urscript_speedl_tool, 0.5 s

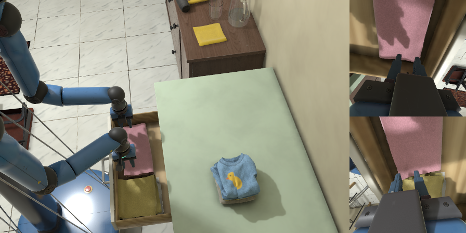R -268 1410 768, 3 100 0, 99 -3 12, 30. L -295 1408 974, 3 100 1, -99 3 -12, 30. Base. Camera 2172, -4 81 58, 100 5 0

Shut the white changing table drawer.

speedl(in_tool([0.002, -0.004, -0.036, -0.03, 0.00, 0.00]), a=5) # right
rq_move(173) # right
speedl(in_tool([0.000, -0.008, -0.035, 0.02, 0.00, 0.00]), a=5) # left
rq_move(173) # left
set_base([0.000, 0.000, 0.000])
